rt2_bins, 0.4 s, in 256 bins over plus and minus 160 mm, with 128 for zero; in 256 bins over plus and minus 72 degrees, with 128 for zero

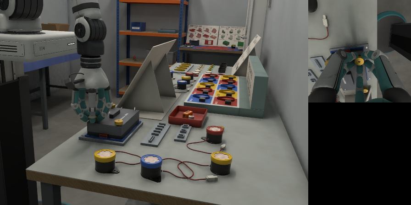R 368 -115 872, 0 0 -100, -46 89 0, 24, tips 0 -20 146, 19 -6 147, 12 16 146, -12 17 146, -21 -7 146. Base. Camera 758 -904 1168, -24 93 -28, 97 26 4

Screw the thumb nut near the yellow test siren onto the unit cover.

0 128 128 128 128 128 116 246 128 132 125 121 130 124 124 123 124 133 121 124 138 131 124 128 128 128
